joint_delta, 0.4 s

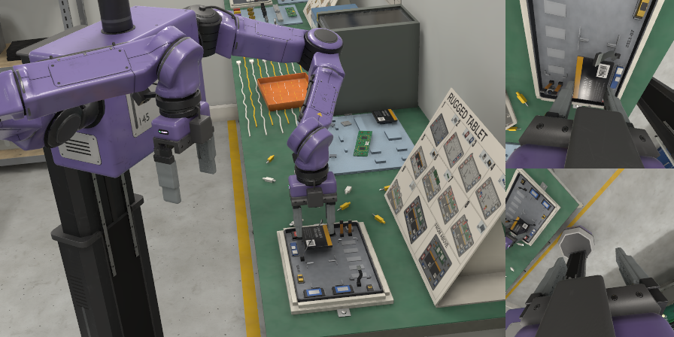R joints 153 66 48 128 -26 -111 89, 369 -248 333, 0 0 -100, 0 -100 0, 94. L joints 72 38 84 110 -81 -95 46, 418 96 47, 0 0 -100, -84 -54 0, 57. Torso joints 813. Base. Camera 1003 -1065 882, -47 75 -46, 87 49 -8

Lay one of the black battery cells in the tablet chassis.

R500499501501501501501500 L496464496459494512491496 B500500500
